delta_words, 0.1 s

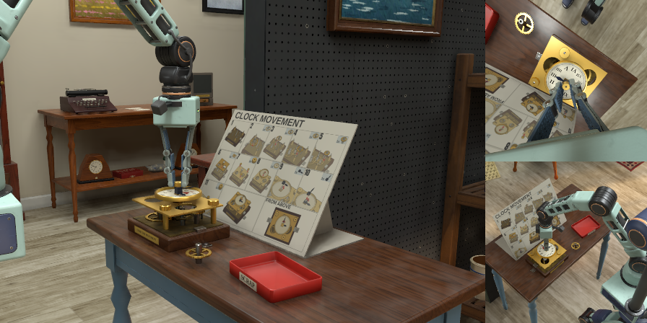R -145 261 1146, 0 100 1, -100 0 8, 17. Base. Camera 395, 0 19 98, 100 -1 0

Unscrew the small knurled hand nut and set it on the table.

R up 1 ccw 27 close 8 B500500500
